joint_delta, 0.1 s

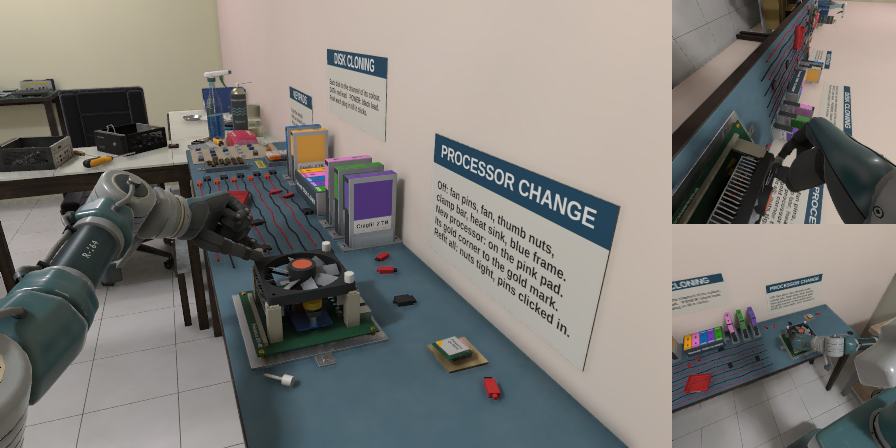R joints 51 58 -67 137 16 -56 -8, 506 -90 102, 81 -23 -54, 27 96 -1, 1, tips 18 35 124, 16 57 125, 7 45 63, -10 43 56, -22 42 51. Torso joints 606. Base. Camera 371 -773 429, 34 86 -38, 93 -37 -1

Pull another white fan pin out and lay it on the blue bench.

R503500502504502497500499t499524489i505476488m500500500r500500500l500500500 B500500500
